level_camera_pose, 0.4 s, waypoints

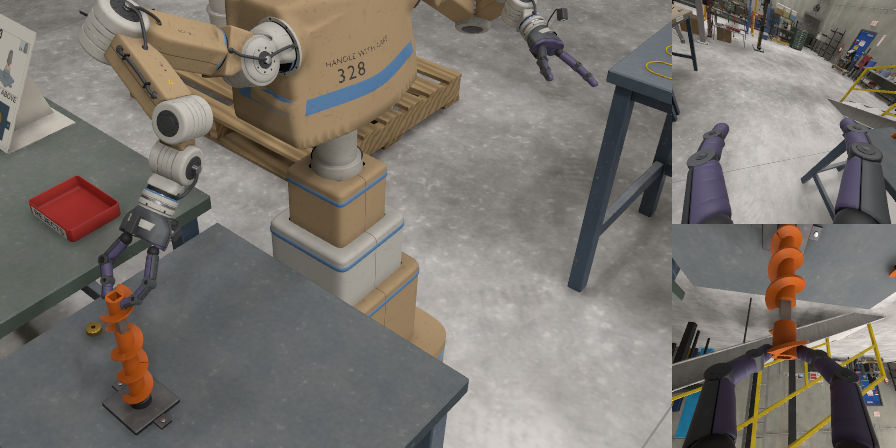R -356 895 915, -40 68 -61, 83 -1 -55, 23, tips 0 -19 145, 0 20 146. L 504 863 1548, 37 29 -88, -81 -36 -46, 126, tips 0 75 146, 0 -74 147. Base. Camera 1162, 0 63 77, 100 1 0
R411724479460568439583499445023t500500500i500500500 L626716637537529412419464454126t500500500i500500500 B500500500

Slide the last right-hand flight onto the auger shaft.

R411726479460568439583499445008t500522490i500467483
